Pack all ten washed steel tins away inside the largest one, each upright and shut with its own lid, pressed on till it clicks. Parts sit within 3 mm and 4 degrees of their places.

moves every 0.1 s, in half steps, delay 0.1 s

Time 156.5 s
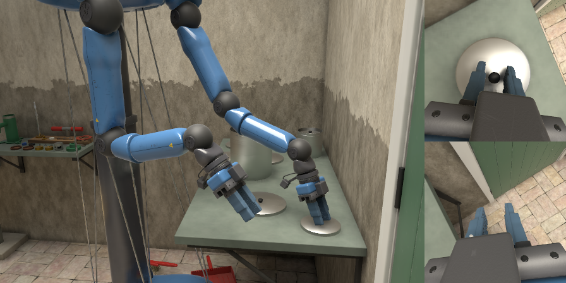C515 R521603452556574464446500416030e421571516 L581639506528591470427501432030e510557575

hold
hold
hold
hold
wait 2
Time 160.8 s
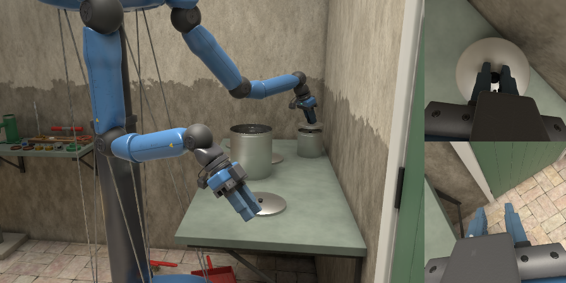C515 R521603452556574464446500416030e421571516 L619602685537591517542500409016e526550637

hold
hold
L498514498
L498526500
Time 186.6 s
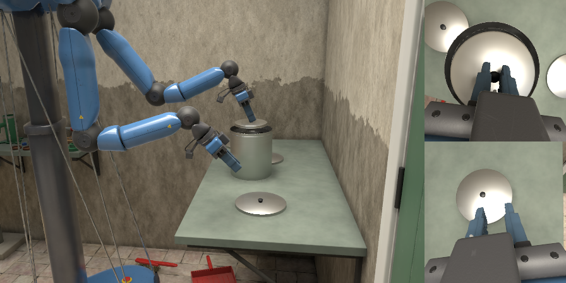C515 R517603536567574504506500400030e399571529 L540584627541591500501500400017e440555633

L502514500
L502528500
L500532500
L500530500
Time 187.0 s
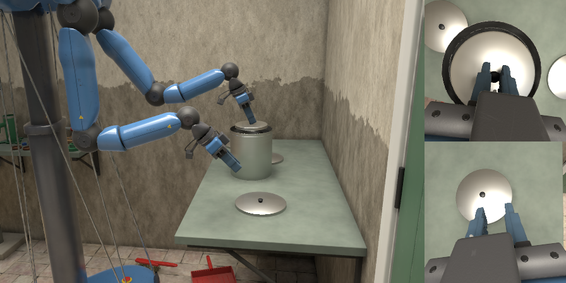C515 R517603536567574504506500400030e399571529 L540588627541591500501500400017e439555633

L500530500
L500530498
L498528498
L498528500
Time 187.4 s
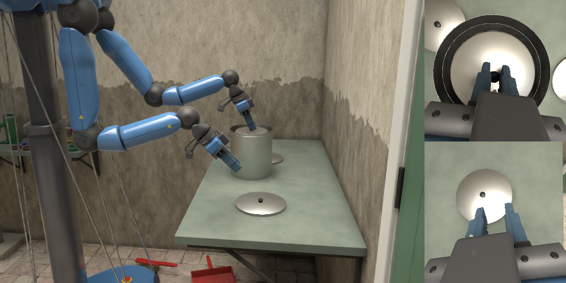C515 R517603536567574504506500400030e399571529 L540595627541591500501500400017e438556633

L500522500
L500518500
L500514500
L498516500
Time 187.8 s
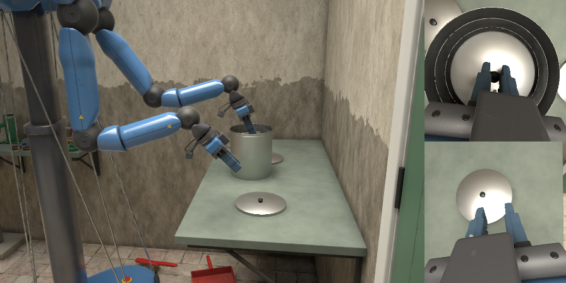C515 R517603536567574504506500400030e399571529 L540599627541591500501500400017e437557633

L498518500
L500520500
L498526500
L498534500
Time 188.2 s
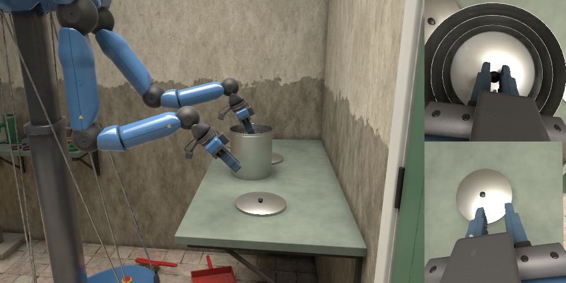C515 R517603536567574504506500400030e399571529 L540602627541591500501500400017e437557633

hold
hold
hold
L498524500
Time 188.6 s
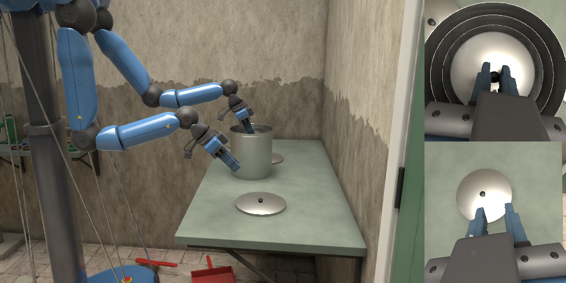C515 R516603536567574504506500400030e399571529 L540602627543590501501500400017e436557633

L498514500
L500508500
L500502498499500504510
hold
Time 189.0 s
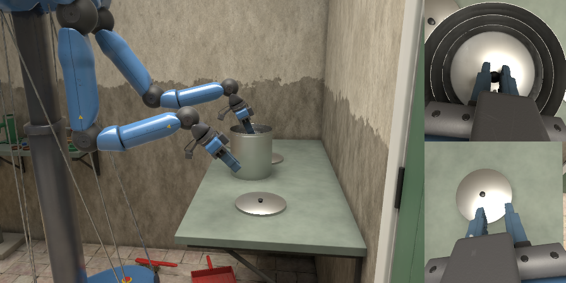C515 R517603536567574504506500400030e399571529 L540602627542591500501500400017e436557633

hold
hold
hold
hold
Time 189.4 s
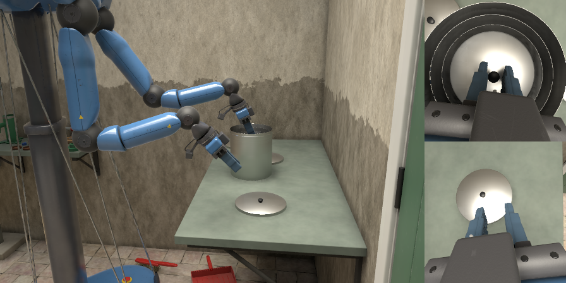C515 R517603536567574504506500400030e399571529 L540602627541591500501500400026e437557633

L500498502
L500478502
L500452500
L498430500
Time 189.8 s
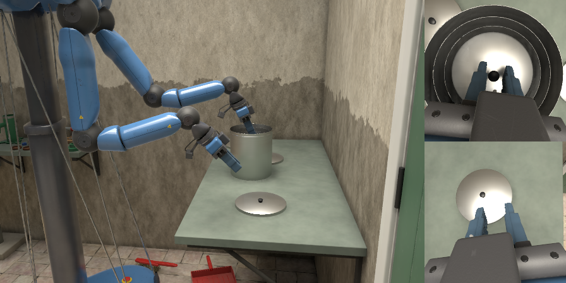C515 R517603536567574504506500400030e399571529 L540601627540591500501500400027e437557633

L495422505500500500503
L485438524500496500500
L469464548500490500500
L454488571500486500500
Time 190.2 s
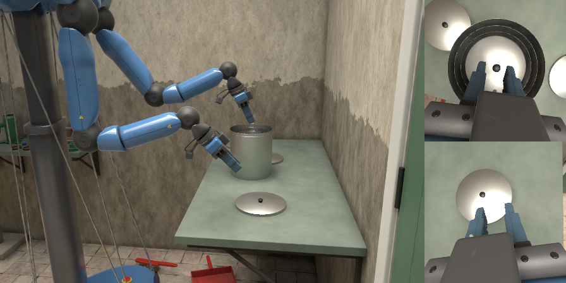C515 R517603536567574504506500400030e399571529 L538586629541591501502500400029e438556633

L447506585500484500500
L444518590500482502500
L444526588500482502500
L443528586502482500500
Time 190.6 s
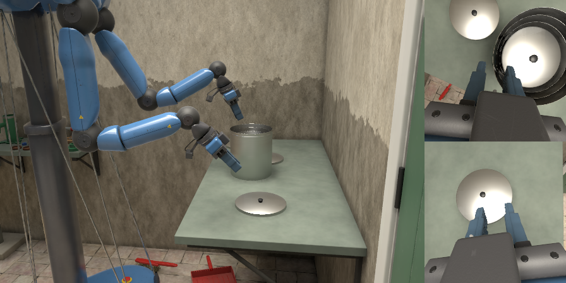C515 R517603536567574504506500400030e399571529 L526587649540591506515500401030e429561639

L443530584502482500500
L445530586500482500500
L443532586500482500500
L443530586500482500500
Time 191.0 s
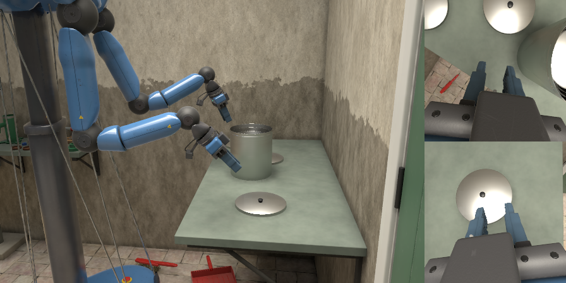C515 R517603536567574504506500400030e399571529 L514593669539591511529499404030e418566643

L443530586500482500500
L445530586502482500500
L445530586502482502500
L443530586500482502500
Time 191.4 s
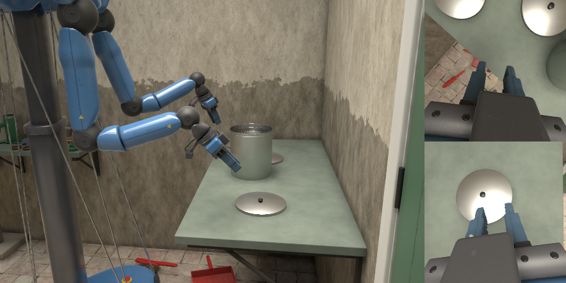C515 R517603536567574504506500400030e399571529 L501600688537591517541500409030e410568646

L443530586500482500500
L443530586502484500500
L443530586502484500500
L443530586500482500500
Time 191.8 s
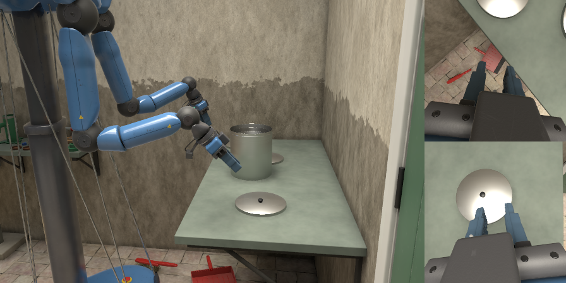C515 R517603536567574504506500400030e399571529 L489607707535591521553500415030e405569648

L443530586500482502500
L445530586502482502500
L443528586502482500500
L443528586500482500500
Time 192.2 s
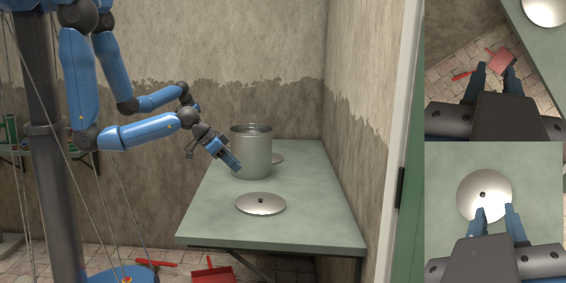C515 R517603536567574504506500400030e399571529 L476614726532591526564500423030e403568653

L443530586500482500500
L443530586502482500500
L443528584502482502500
L445526584500482502500
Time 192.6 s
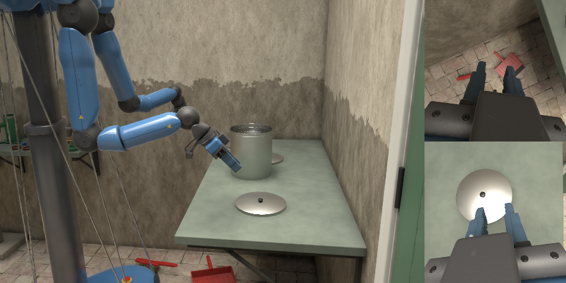C515 R517603536567574504506500400030e399571529 L464621745528591530573499432030e403567660

L450526579500484500500
L460522562500488500500
L471514543500490502500
L484504522
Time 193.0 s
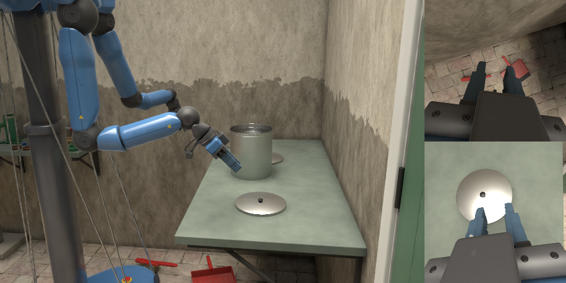C515 R517603536567574504506500400030e399571529 L454626761525592532580499440030e404563670

L497500505502498500500
L502500498
hold
hold
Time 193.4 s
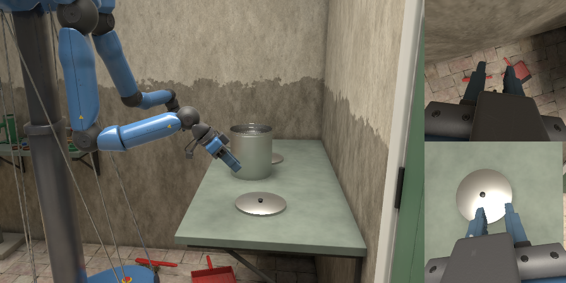C515 R517603536567574504506500400030e399571529 L452627762524591533581500442030e404563672

B504500494
B512501483
L502500500 B520502471
B526502462
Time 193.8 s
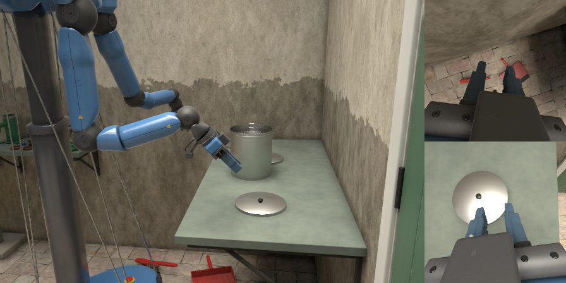C515 R518602532567574501502500400030e400571529 L461626760526591532579499439030e409563671

B530501454
B533501450
B534502450
B532502452
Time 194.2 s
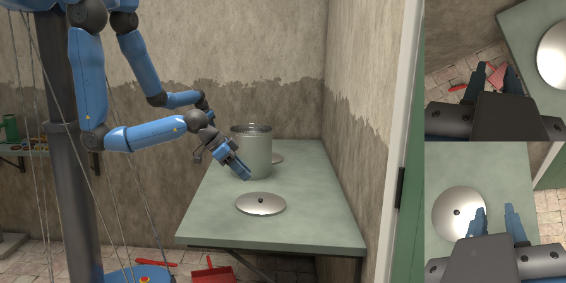C515 R524603515566574492488500401030e406571529 L501627749529591528570500428030e433563668

B528501457
B523501465
B516501475
B508501487
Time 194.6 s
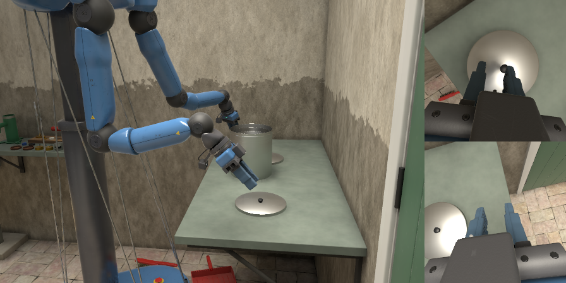C515 R527603500565574485477500403030e411571527 L529627735532591525561500421030e457563662

hold
hold
hold
hold
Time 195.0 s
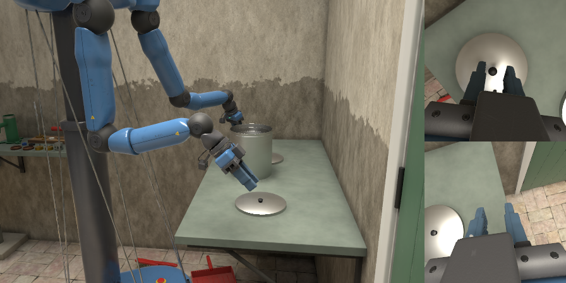C515 R527603497565574483475500403030e412571527 L534627732533591524560500420030e461563661

hold
hold
hold
hold
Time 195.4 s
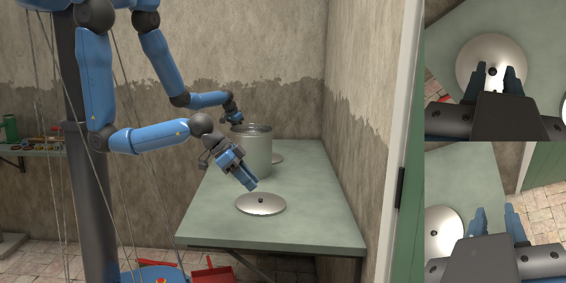C515 R527603497565574483475500403030e412571527 L534627732533591524560500420030e460563661

L498502500
L498514500
L500528500
L500540500
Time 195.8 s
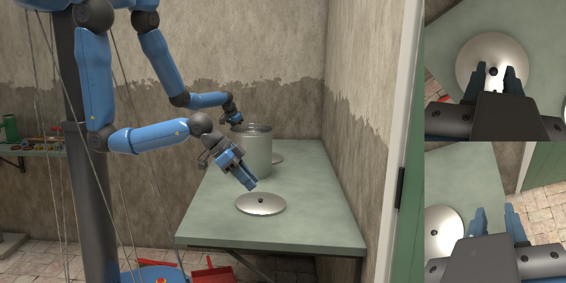C515 R526603498565574483475500403030e412571527 L534629733533591524560500420030e461562661

L500546500
L500538500
L498526500
L498512500
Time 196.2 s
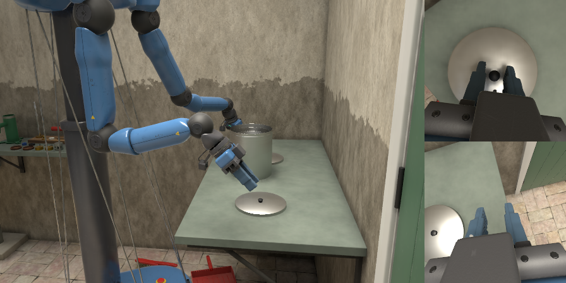C515 R527603497565574483475500403030e412571527 L534637733533591524560500420030e462561663

hold
hold
L500500500500500500470
L500500500
hold
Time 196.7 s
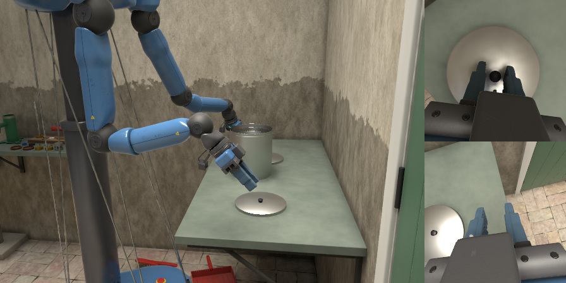C515 R527603497565574483475500403030e412571527 L534639733533591524560500420030e462561663

hold
hold
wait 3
L500476498
L500448492500502500500
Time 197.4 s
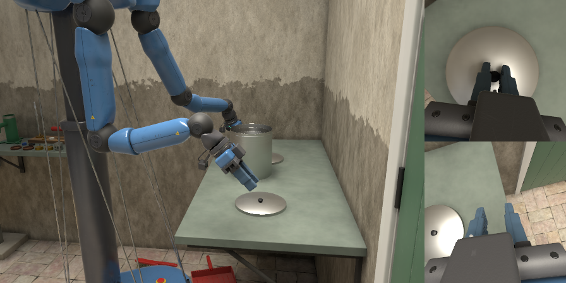C515 R527603497565574483475500403030e412571527 L534639733533591524560500420017e462561663

L502426473500504500500
L504414452500508500500
L504412436500512500500
L505418427500512500500
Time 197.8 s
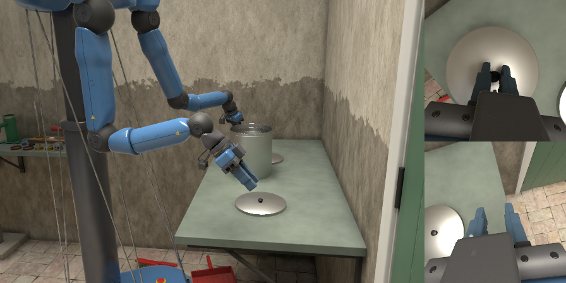C515 R527603498565574483475500403030e412571527 L534624727534591523557500418017e458565657

L505424421500514500500
L506428417498514500500
L506432415498516500500
L506434413500516500500
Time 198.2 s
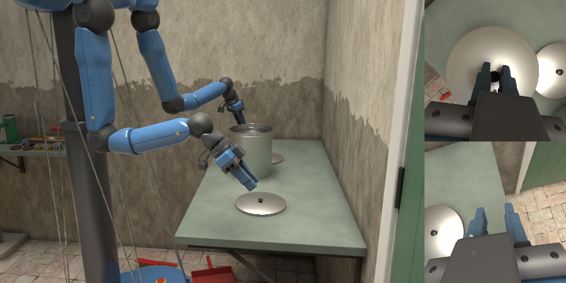C515 R527603497565574483475500403030e412571527 L535607710536591520549500413017e453568648

L507436408500516500500
L508440404498516500500
L507446402498518500500
L507450400498518500500
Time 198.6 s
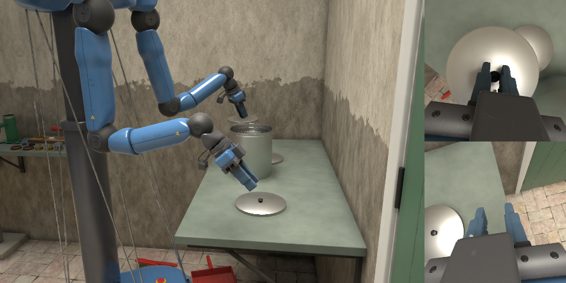C515 R527603497565574483475500403030e412571527 L536593690538591516538501407017e450569642

L506454398498518500500
L506460396500518500500
L508468394500520500500
L507474390498520500500
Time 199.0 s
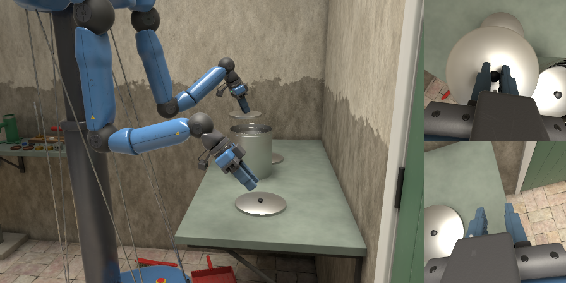C515 R527603498565574483475500403030e412571527 L537583668539591511525501403017e449570638

L506480388498520500500
L509488390498520500500
L509500392498520500500
L507514400500518500500
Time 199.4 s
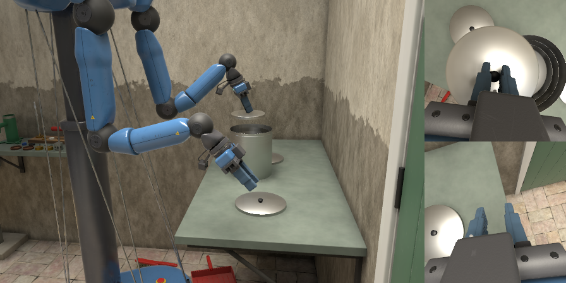C515 R527603497565574483475500403030e412571527 L538578647540591506512501401017e449570634

L503526430500512500500
L502532461498506498500
L500522484
hold
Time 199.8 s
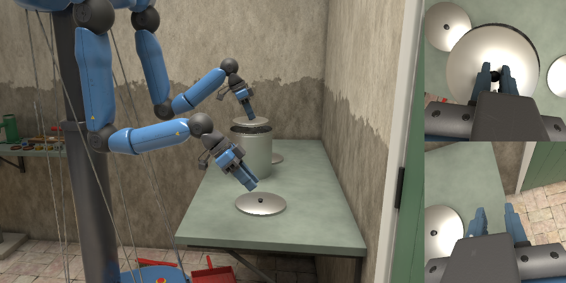C515 R527603497565574483475500403030e412571527 L539583628541591501501501400017e447570632

L500500500500502500500
hold
hold
L502512498
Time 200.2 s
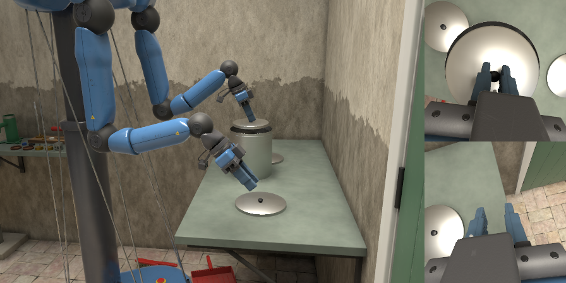C515 R527603498565574483475500403030e412571527 L539584628541591500500500400017e446570632

L502526498
L500532500
L500530500
L500528500
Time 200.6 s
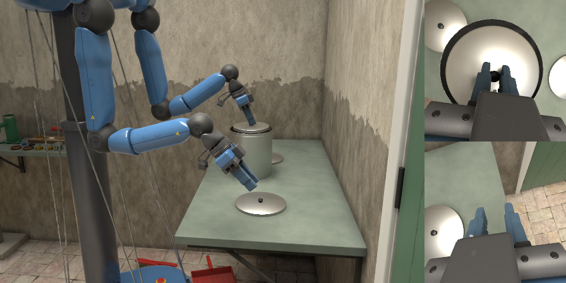C515 R527603497565574483475500403030e412571527 L540589627541591500500500400017e444571632

L500528500
L500522500
L500516500
L498514500
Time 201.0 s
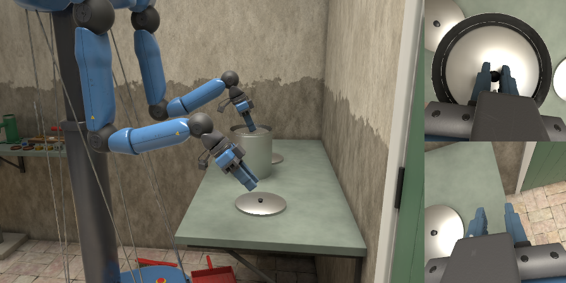C515 R527603497565574483475500403030e412571527 L540595627541591500500500400017e442571632

L498516500
L500518500
L500520498
L498528498498500502500
